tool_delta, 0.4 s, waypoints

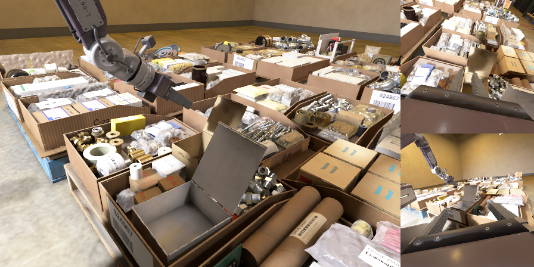R -76 266 2, 25 7 97, 96 -11 -24, 110. L -38 262 678, 60 60 53, 66 0 -75, 26. Camera 671, 2 47 88, 100 -4 0

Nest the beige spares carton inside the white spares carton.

R463496503500500500500 L470500522
